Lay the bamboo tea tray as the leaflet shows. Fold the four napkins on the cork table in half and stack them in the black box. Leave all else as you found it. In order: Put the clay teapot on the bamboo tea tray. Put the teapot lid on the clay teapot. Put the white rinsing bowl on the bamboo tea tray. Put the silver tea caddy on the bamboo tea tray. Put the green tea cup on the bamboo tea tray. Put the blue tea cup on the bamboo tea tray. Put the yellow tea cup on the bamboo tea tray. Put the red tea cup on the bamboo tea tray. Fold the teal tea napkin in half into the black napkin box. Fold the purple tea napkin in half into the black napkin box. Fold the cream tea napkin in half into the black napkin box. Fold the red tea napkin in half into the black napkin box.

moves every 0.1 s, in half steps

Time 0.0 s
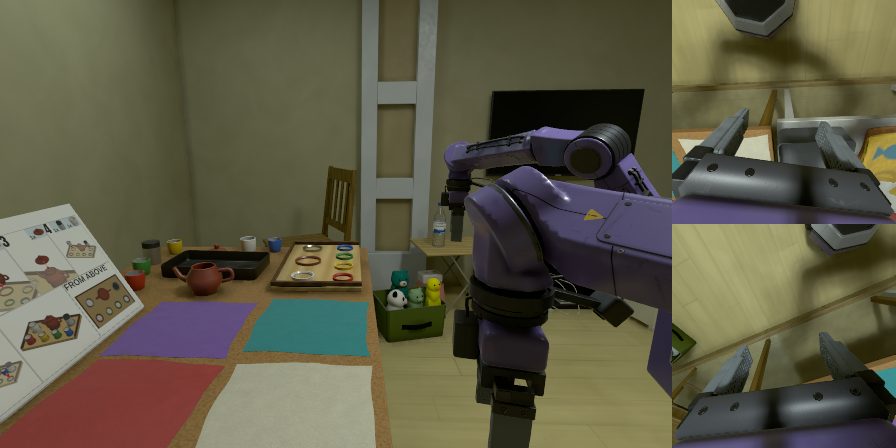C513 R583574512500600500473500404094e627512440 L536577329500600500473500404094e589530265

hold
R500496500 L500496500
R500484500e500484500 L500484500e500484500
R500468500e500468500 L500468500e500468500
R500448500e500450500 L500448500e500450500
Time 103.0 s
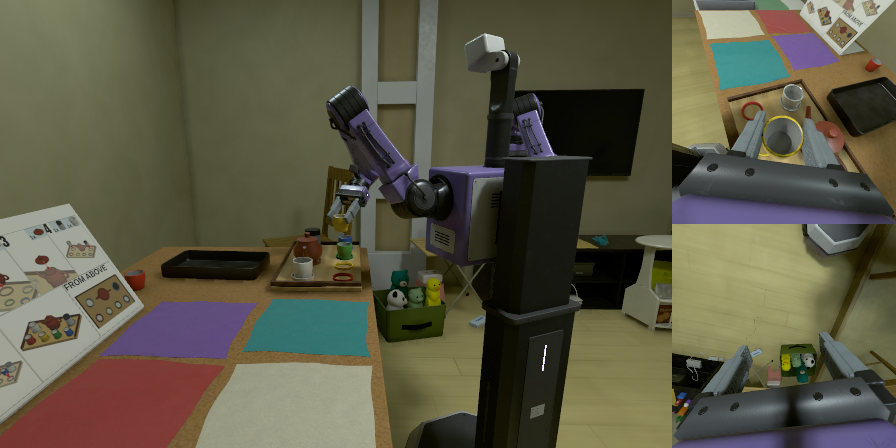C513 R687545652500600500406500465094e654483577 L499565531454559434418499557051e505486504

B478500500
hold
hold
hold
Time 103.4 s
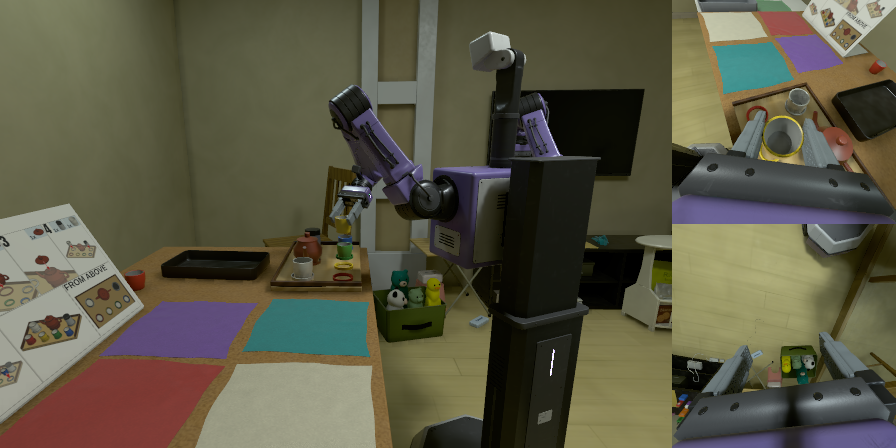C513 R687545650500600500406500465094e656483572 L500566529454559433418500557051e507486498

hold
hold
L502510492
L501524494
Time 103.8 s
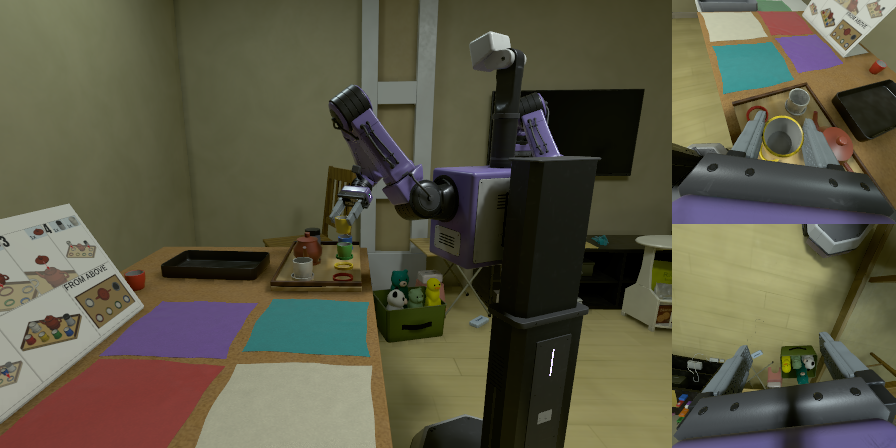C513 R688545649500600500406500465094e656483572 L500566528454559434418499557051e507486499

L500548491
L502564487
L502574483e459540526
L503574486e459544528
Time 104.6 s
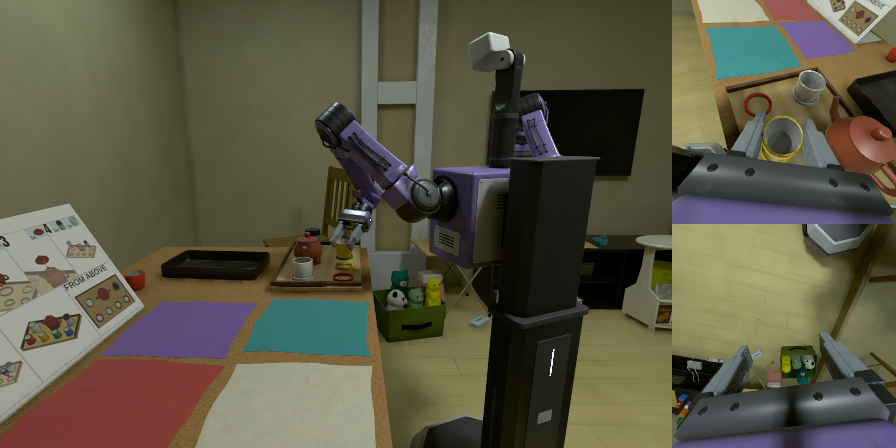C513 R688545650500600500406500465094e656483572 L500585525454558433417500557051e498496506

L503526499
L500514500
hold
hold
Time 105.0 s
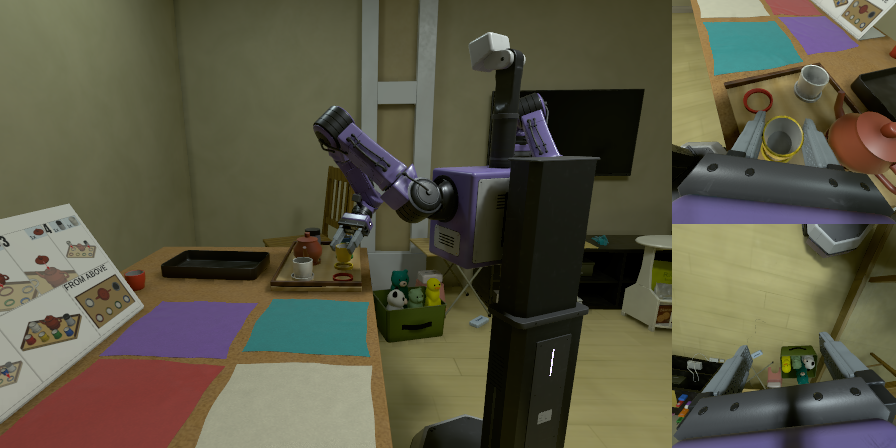C513 R688545650500600500406500465094e656483572 L500587525454559433418500557051e497497508

hold
L500506500
L499512502
L499518502
L499520502500502500500
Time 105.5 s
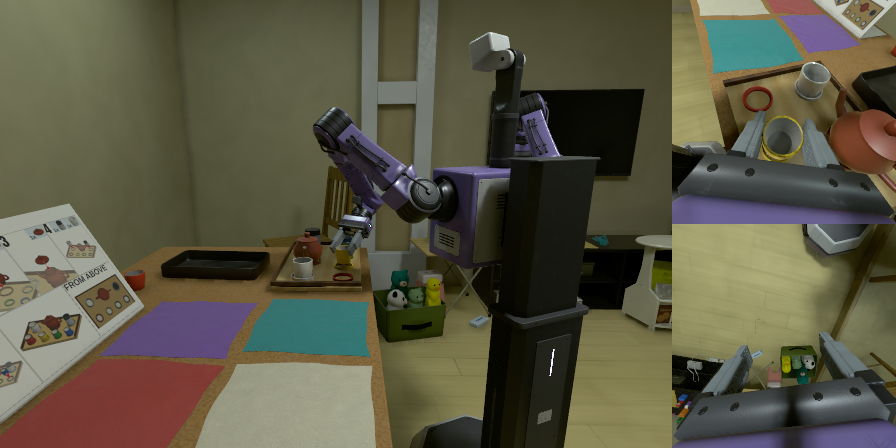C513 R688545650500600500406500465094e656483572 L500589526454559433418500557051e496498509

L499520502
L500520500
L500518500e489516508
L500514500
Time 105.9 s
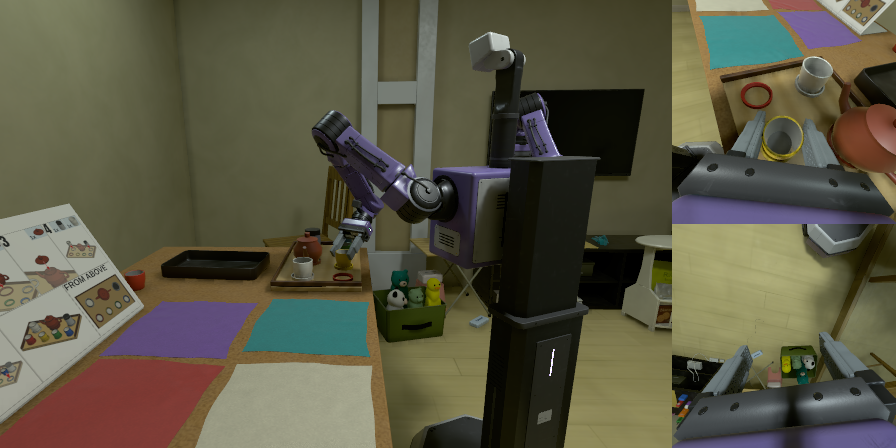C513 R688545650500600500406500465094e656483572 L500592526454559434418500557051e495500511

L500510500
hold
hold
hold
L500500500500500500517
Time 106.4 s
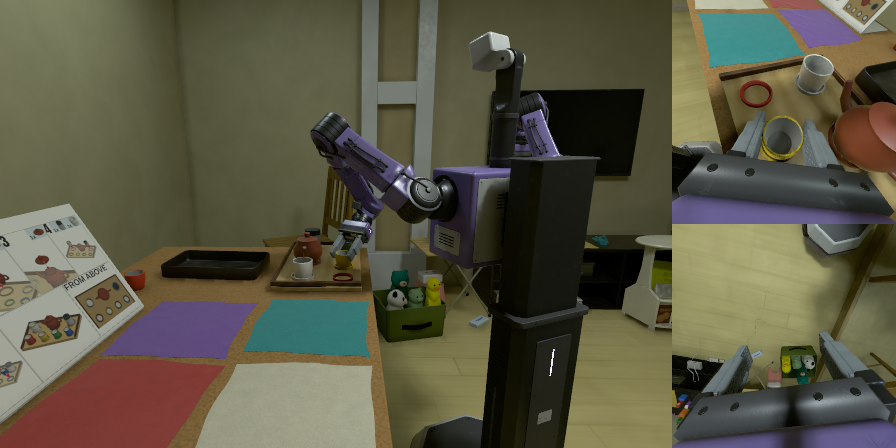C513 R688545650500600500406500465094e656483572 L500593526453559434418500557051e495502511

hold
hold
L500500500
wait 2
L500488500
L502474501
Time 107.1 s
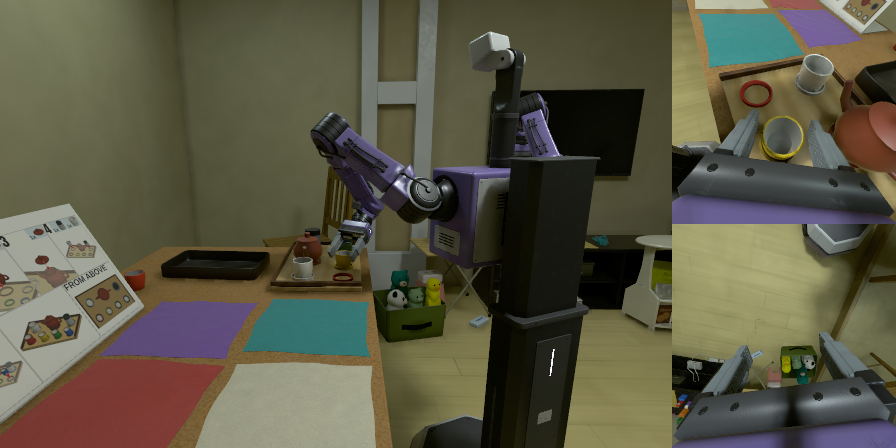C513 R688545650500600500406500465094e656483572 L500593526454559434418500557068e495501511

L502454501
L503438504500500500503e523462469
L503426504e526456462
L504420505e532454460
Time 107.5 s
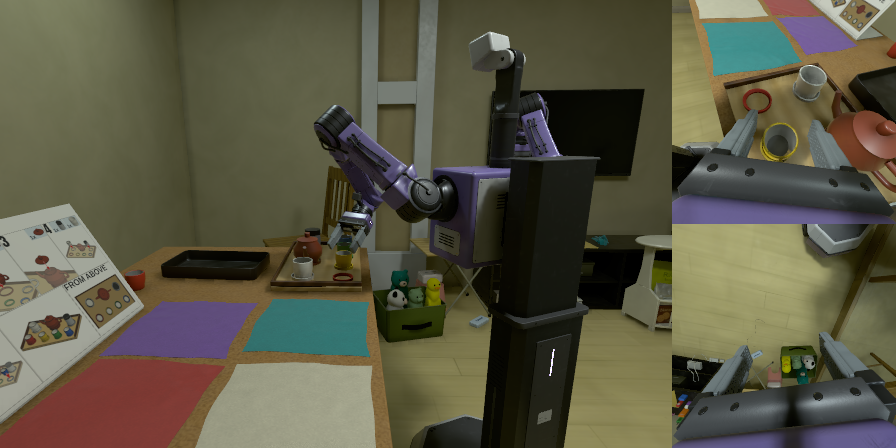C513 R688545650500600500406500465094e656483572 L501585526454559434418500557071e498496507

L502416505e537452458
L496416507e539454459
L480416512499502502500e534462459
L460420520497504501500e526472462
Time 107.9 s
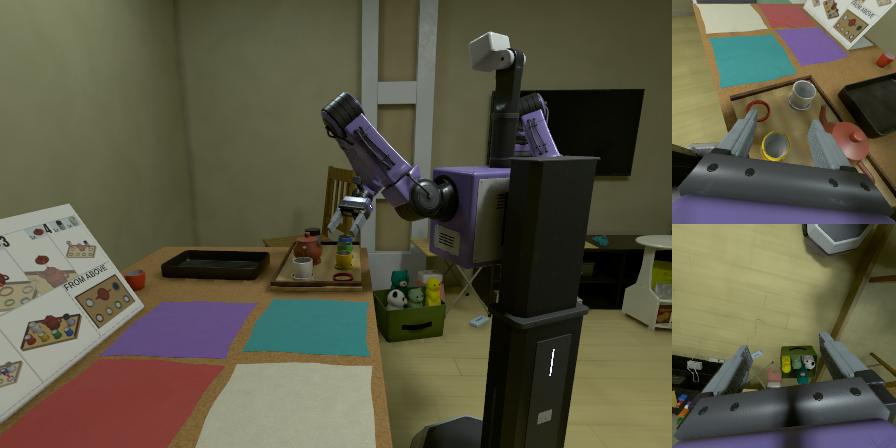C513 R688545650500600500406500465094e656483572 L500572527453559434418500558071e503489500

L428436531497510501500e504492471
L401456539496514503500e482514482
L381474547496516503500e463532490
L372486549495518504503e452546498
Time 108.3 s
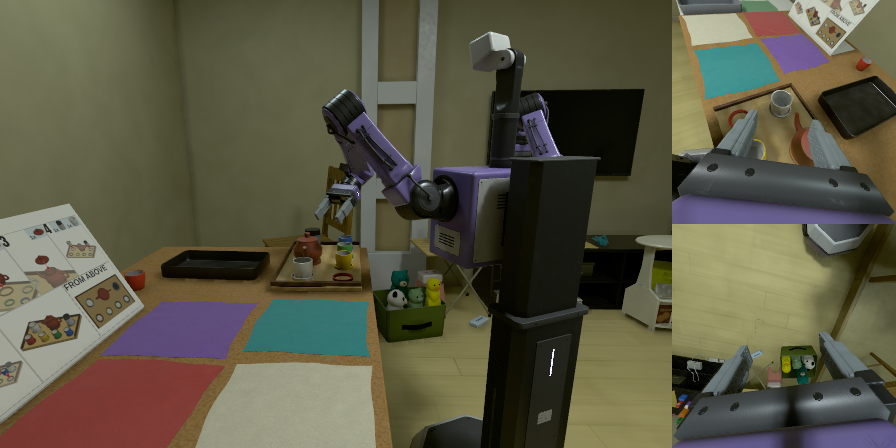C513 R688545650500600500406500465094e656483572 L488564533449558436422500562071e502490497

L366490551495518504500e445554499
L364492550497520505500
L364494550497520505500
L364496547498520504500e453562500
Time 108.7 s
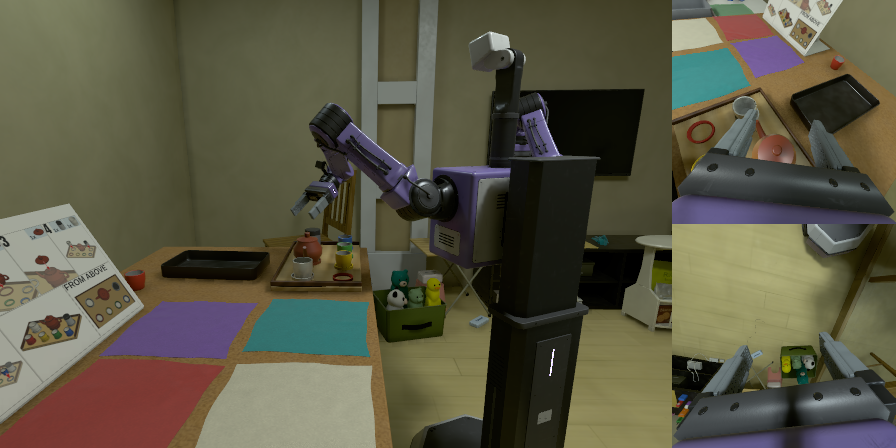C513 R688545650500600500406500465094e656483572 L468562540443556440428500569074e494498496

L360498541498522504500
L357498533498524504500
L358502519497526505500
L357506503497526505500e445608454
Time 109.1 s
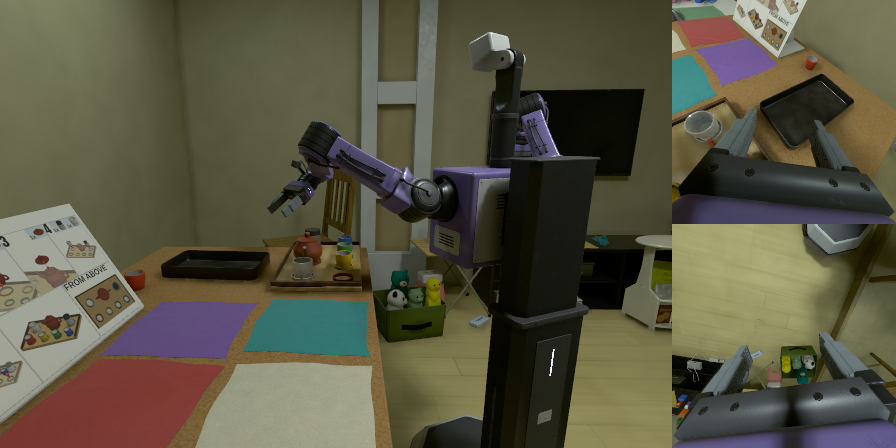C513 R688545650500600500406500465094e656483572 L447562546436555446436500577074e486509495

L358510483497528505500
L360514466497530505500
L365516451497532505500
L372520439500532504500
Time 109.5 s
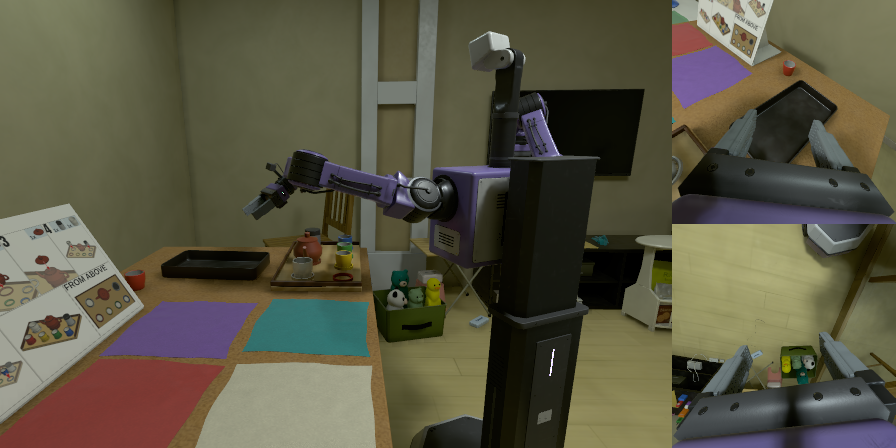C513 R688545650500600500406500465094e656483572 L426563543428553456448501585074e480526485

L378520431500534504500
L383522426500534504500
L385524426499534506500e518630421
L386524424497532505500
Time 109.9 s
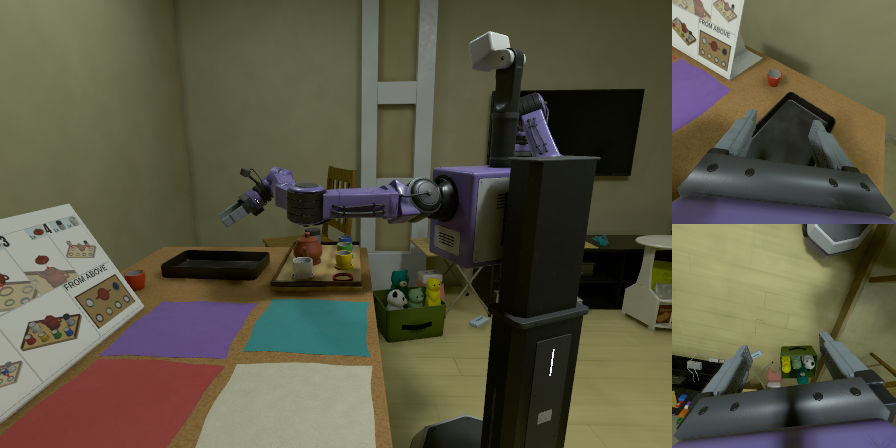C513 R688545650500600500406500465094e656483572 L407566533421553469463500593074e480545471

L389524423497532505500
L392526422497530505500
L394528426499530506500
L398532427499530506500
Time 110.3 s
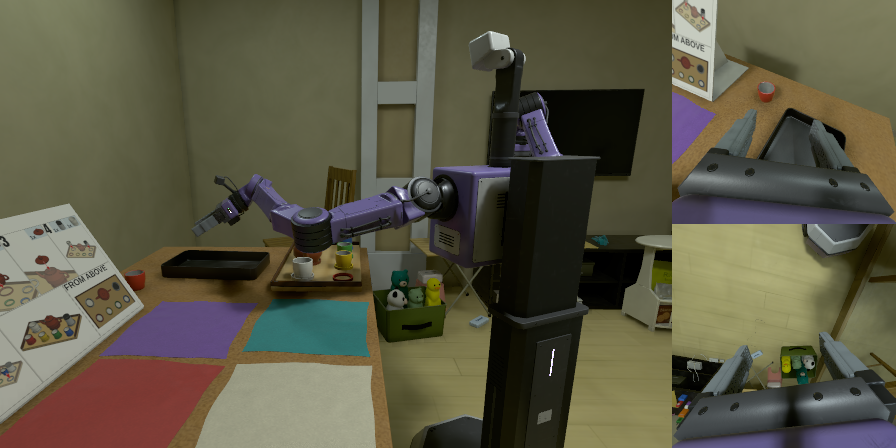C513 R688545650500600500406500465094e656483572 L391570522416551481478500598074e484557464

L403536430499528506500
L407538432499528506500
L410540434499526506500
L413540437500526504500e506510492
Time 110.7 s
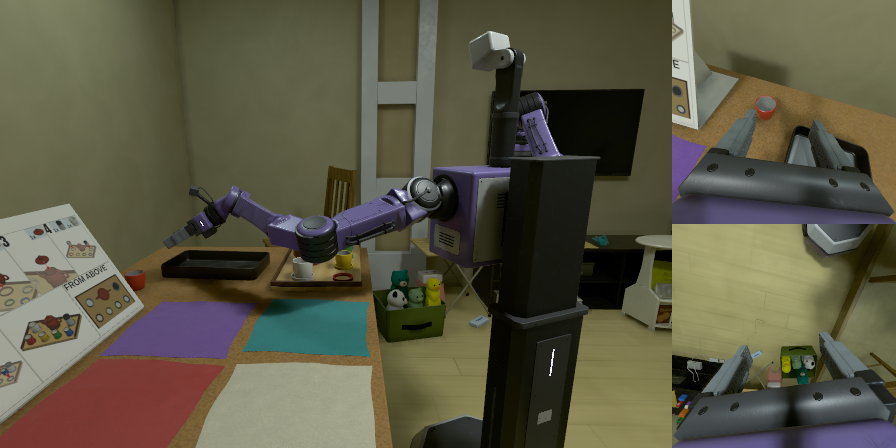C513 R688545650500600500406500465094e656483572 L376576512413550493493500600074e486561460

L418540440500524504500
L426538446502522505500
L440530456502518505500
L457520466
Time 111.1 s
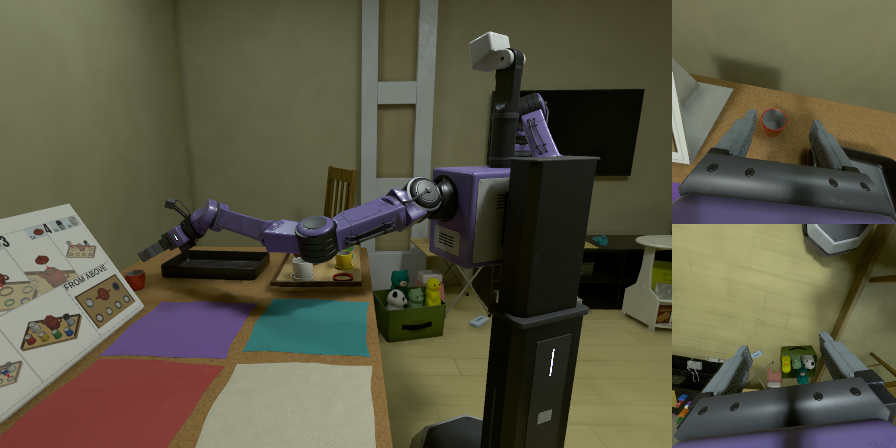C513 R687545650500600500406500465094e656483572 L364582503412548504504500600074e486561460

L474510480501508503500
L488504489
hold
hold
